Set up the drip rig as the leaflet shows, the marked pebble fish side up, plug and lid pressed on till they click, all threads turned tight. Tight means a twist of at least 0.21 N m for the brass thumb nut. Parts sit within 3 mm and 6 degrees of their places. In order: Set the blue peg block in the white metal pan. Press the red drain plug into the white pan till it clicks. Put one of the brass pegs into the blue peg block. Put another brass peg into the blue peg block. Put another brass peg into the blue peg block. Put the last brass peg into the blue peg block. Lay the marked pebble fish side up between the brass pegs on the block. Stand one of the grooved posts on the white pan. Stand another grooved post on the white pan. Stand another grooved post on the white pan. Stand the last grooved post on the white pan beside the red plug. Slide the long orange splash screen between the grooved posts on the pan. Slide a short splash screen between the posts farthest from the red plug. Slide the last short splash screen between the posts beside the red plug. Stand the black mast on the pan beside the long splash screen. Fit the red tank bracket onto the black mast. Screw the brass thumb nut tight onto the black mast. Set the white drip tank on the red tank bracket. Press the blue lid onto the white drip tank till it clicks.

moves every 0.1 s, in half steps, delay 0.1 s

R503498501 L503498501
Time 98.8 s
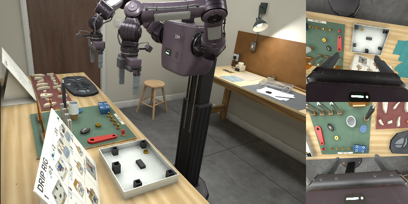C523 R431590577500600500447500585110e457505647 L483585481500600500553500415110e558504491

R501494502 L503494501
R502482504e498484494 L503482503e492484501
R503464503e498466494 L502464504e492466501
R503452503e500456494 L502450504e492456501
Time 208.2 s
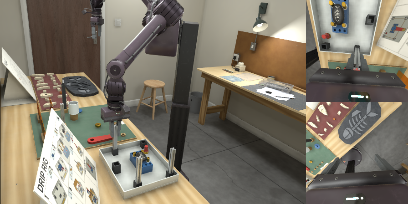C523 R410569678500600500511500599110e474484717 L472640479500600500413500451016e517511492

hold
L501500502
hold
hold
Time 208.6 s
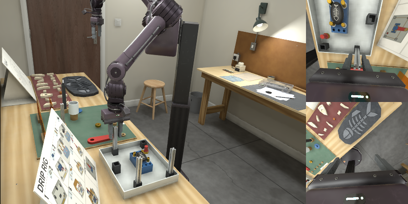C523 R410569679500600500511500599110e474485717 L472641479500600500413500451030e517512492

hold
hold
hold
L503478503
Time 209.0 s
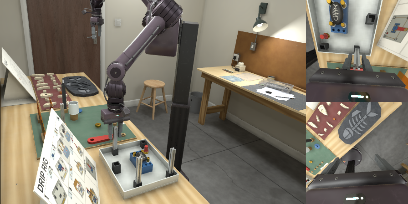C523 R410569678500600500511500599110e474484717 L472641479500600500413499451030e517512492

L501456502
L500438504e531480511
L491430510
L469436524
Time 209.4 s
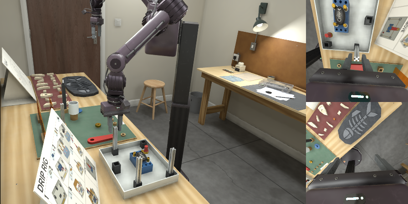C523 R410569678500600500511500599110e474484717 L470629480499600500413499451030e523507495

L445450540
L425466553
L416476559
L413486562
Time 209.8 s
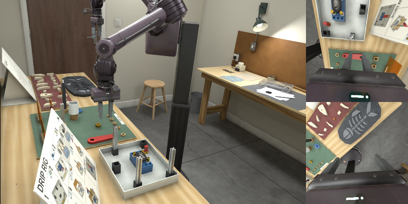C523 R410569679500600500511500599110e474484717 L455621490500600500413499451030e518510493

L414490564
L414492564
L414492564500502500500
L414492564
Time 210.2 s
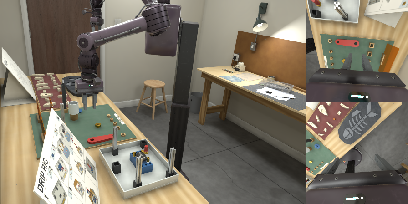C523 R410569678500600500511500599110e474484717 L435619504500600500412500452030e503522490

L415492562
L429492552
L444494543
L454496539e438524517
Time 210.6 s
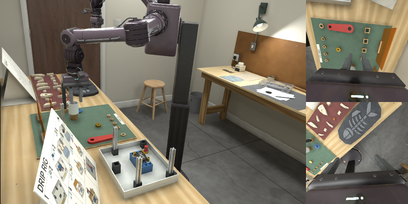C523 R410569678500600500511500599110e474484717 L419618515500600500412500452030e487534492

L442500544e428516526
L425502553e410512538
L429516554e411504542
L442526544e433502537
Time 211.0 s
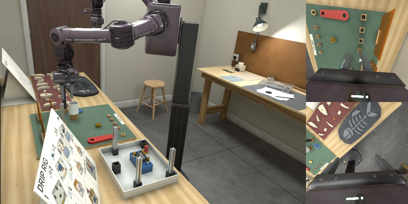C523 R410569678500600500511500599110e474484717 L404620525500600500412500452030e471536499

L467528525e455504528
L489524511e477502516
L501516502e486496508
Le492502506
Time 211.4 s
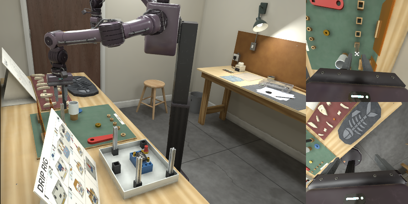C523 R410569678500600500511500599110e474484717 L399625528500600500412500452030e465536502

hold
L503498503
hold
L503510503
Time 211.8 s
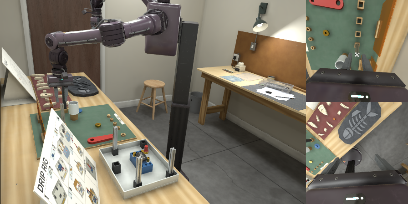C523 R410569679500600500511500599110e474484717 L399625528500600500412500452030e465536502

L503530501
L504548500
L503560501
L503554501
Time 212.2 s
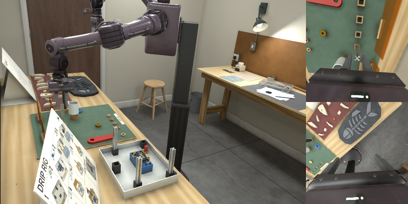C523 R410569678500600500511500599110e474484717 L399635528500600500412500452030e464539504

L503538503500502500500
L503518503
hold
hold
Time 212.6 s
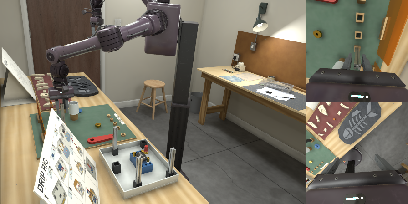C523 R410569678500600500511500599110e474484717 L399641528500600500412500453030e463542505

L503498501500500500470
hold
hold
hold
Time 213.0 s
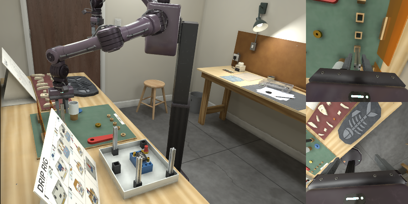C523 R410569678500600500511500599110e474484717 L399641528500600500412500453026e463542505

hold
hold
hold
hold
L503480503
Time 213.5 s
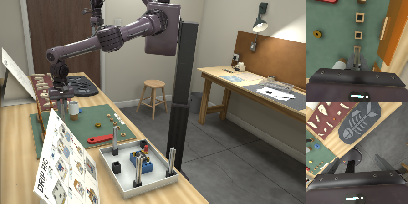C523 R410569678500600500511500599110e474484717 L399641528500600500412500453016e463542505

L503464503
L511454500
L524454496
L548462486
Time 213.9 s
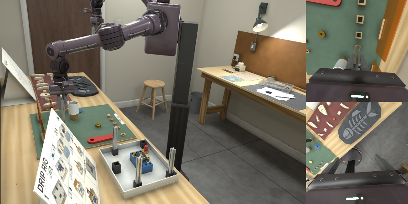C523 R410569679500600500511500599110e474484717 L401633528500600500412500453016e466538502

L571476479
L591486473
L599490471
L601494471
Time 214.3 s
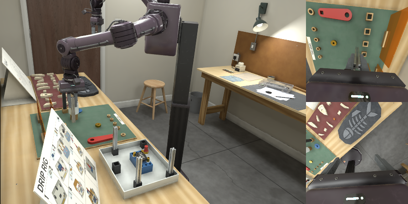C523 R410569678500600500511500599110e474484717 L419629522500600500412500453016e482534494

L601494471
L601494471e584474484
L599494471500498500500e590476488
L601494471e594476495
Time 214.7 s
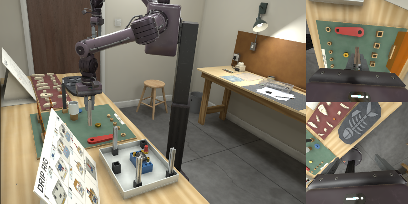C523 R410569679500600500511500599110e474485717 L441628515500600500412500452016e503527490

L601492471
L601494471
L602496468499500498500
L598494470e589466526
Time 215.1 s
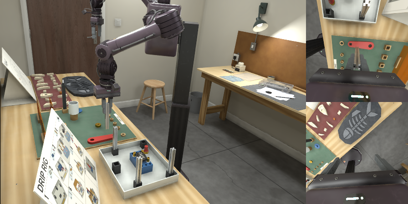C523 R410569678500600500511500599110e474485717 L463627508500600500412500452016e524519492

L599494471e590468534
L601494471
L602494470500498500500
L599494471e567464550
